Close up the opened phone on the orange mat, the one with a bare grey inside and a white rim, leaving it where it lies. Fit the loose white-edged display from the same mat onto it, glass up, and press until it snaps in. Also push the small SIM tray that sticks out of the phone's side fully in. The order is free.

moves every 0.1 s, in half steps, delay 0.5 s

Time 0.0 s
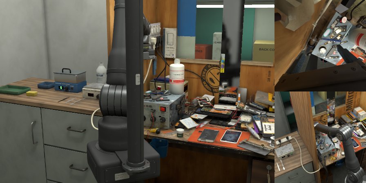C515 R508588679500600500595500532110

hold
R508500488500508500500
R519502469500520500500
R535502448500528500500
R545502430500530500500
R553500419500532500500
R553502419500532500500
R553502419500530500500
R553502419498528499500
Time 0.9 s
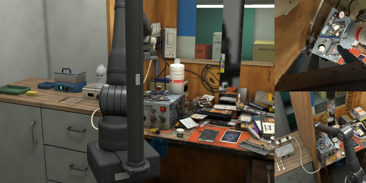C515 R511588673500600500598500521110

R554502417498530499500
R553502419498530499500
R554502417500530500500
R551502420500530500500
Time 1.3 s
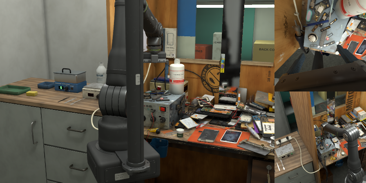C515 R523589656500600501600500498110

R544502432498530499500
R533502450498530499500
R518500473498522499500
R508500488
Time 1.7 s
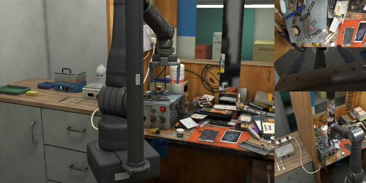C515 R534589638500600501597500476110

R501500498499502502500
hold
R502500501500500500472
R513502498
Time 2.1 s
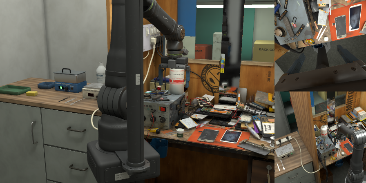C515 R541590627500600501591500458110

R535506493
R562512490
R583518487
R592522482
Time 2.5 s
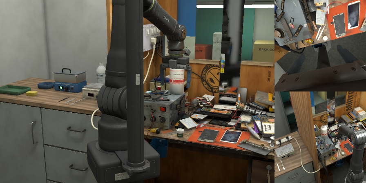C515 R542590627500600500590500456110

R597526481
R595530482
R597534484
R591538484
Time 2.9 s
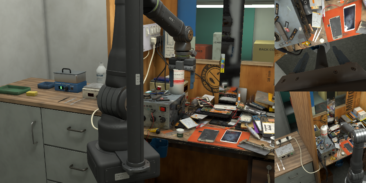C515 R553592625500600500590501456082

R588544484
R585552484
R578558486
R571566488
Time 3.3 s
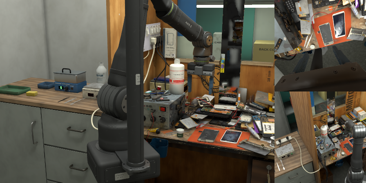C515 R571597622499600500590501456082

R563576489
R550586491
R538592493
R522580496
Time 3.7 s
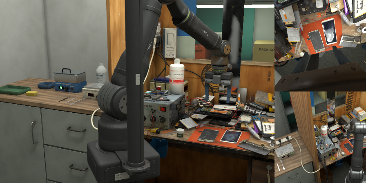C515 R592609618499600500590501456082

R511558499
R503532500
R500512500
hold
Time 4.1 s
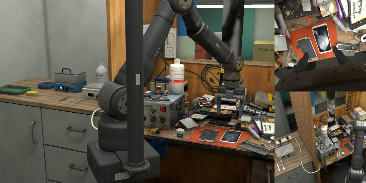C515 R603626616499600500590501456082

R500500500
hold
R500518500
R503548500
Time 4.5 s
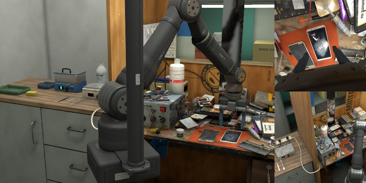C515 R604635616500600500590500456082

R503558500
R500544500
R500524500
R500514500
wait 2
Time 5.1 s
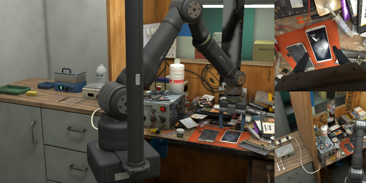C515 R605641616500600500590500456082

R500502500500500500478
hold
hold
hold
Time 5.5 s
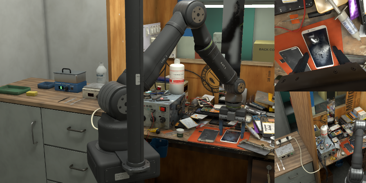C515 R605646616500600500590500456082

hold
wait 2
R500488500
R500470500
R500468500
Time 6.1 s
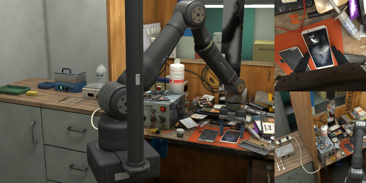C515 R605646616500600500590500456072

R500484500
hold
hold
hold
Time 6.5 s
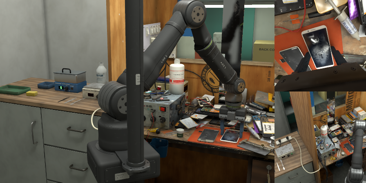C515 R605643616500600500590500456071

R477496502500498500500
R455492503
R437492506500498500500
R428498506500496500500
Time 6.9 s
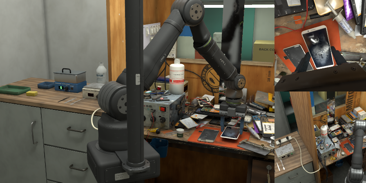C515 R605641616500600500590500456071

R425504506
R429512505
R444516504499498502500
R460512503
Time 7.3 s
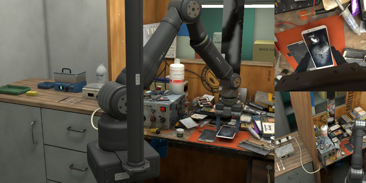C515 R596640616500600500590500457071

R479508503500498500500
R492506501
R500508500
hold
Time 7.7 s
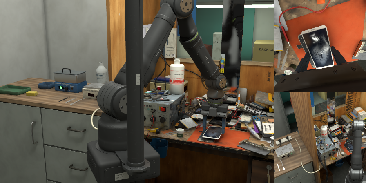C515 R583642617500600500591500458071

hold
hold
R500506500
R500510500
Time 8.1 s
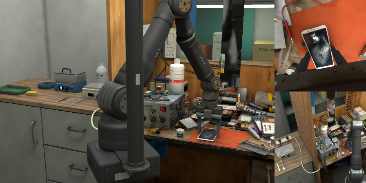C515 R579644618500600500591500459071

R500512500
R500514500
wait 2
R500506500
R500502500500500500526
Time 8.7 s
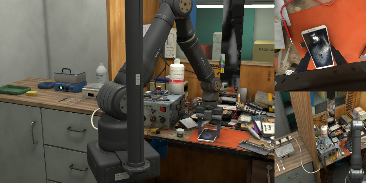C515 R579644618500600500591500459071

R500500500
hold
hold
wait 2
R500500503
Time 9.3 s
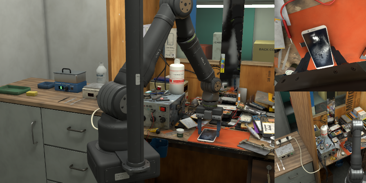C515 R579644618500600500591500459071

R502500525
R505500549
R509506548
R509510532
R507508514
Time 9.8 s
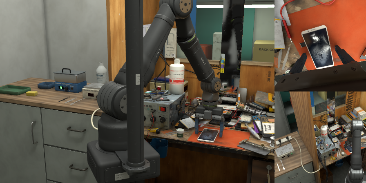C515 R579644618500600500591500459097

hold
hold
hold
R503498500500500500489
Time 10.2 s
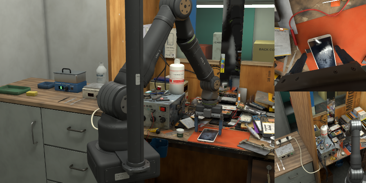C515 R581645626500600500591500459097

R504500498500500500479
R507500498
R508500497500500500463
R508500497
hold
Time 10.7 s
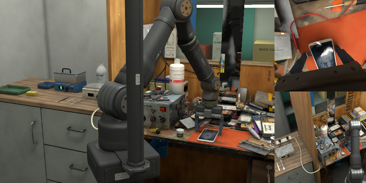C515 R581646627500600500591500459097

hold
R501500498
hold
hold
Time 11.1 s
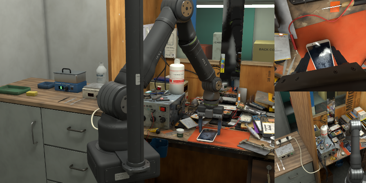C515 R583646626500600500591500459073

R500500500500500500510
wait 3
R500496500500500500507
R500478500
R497456497500500500520
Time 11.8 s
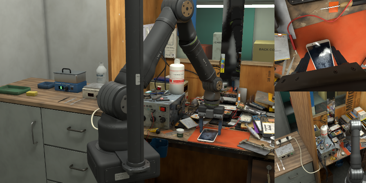C515 R583646626500600500591500459073

R492434485
R487418470
R483424461
R483440461
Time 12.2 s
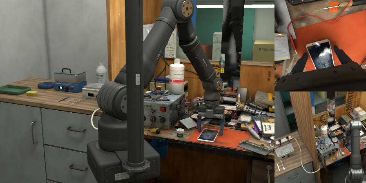C515 R583646626500600500591500459090

R488468474
hold
hold
hold
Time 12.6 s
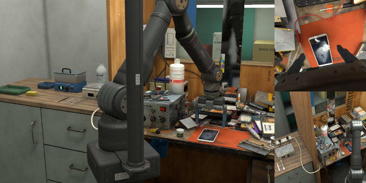C515 R581630622500600500591500459110

hold
hold
hold
hold
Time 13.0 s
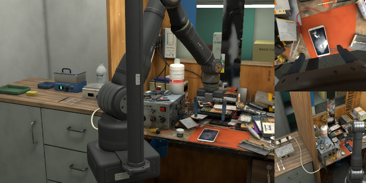C515 R579625617500600500591500459110

hold
hold
hold
hold
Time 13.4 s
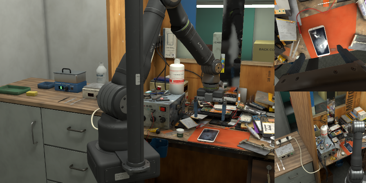C515 R579625618500600500591500459110

hold
hold
hold
hold
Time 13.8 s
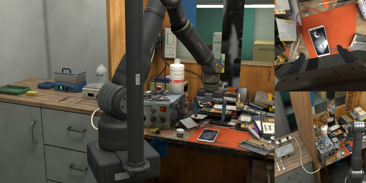C515 R579625618500600500591500459110

done
